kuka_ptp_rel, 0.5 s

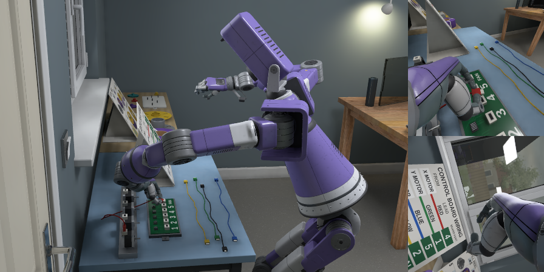R joints 89 116 -69 125 44 2 11, 469 -425 337, 77 -23 -59, 57 67 48, 13, tips 17 27 106, 17 67 108, 7 43 75, -10 40 66. L joints 115 32 -124 67 -22 60 115, 479 103 54, -51 -13 -85, -23 97 0, 5, tips 18 -32 107, 18 -59 108, 7 -45 63, -10 -42 56. Torso joints 402. Base. Camera 0 1576 843, 20 -92 -32, -97 -22 3

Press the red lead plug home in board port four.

R: PTP_REL {A1 0.43, A2 -0.19, A3 -0.32, A4 0.09, A5 -0.04, A6 -0.28, A7 -0.11}
R: GRIP(13.4)
L: PTP_REL {A1 -1.74, A2 7.86, A3 4.91, A4 8.93, A5 1.62, A6 -9.46, A7 -6.78}
L: GRIP(0.0)
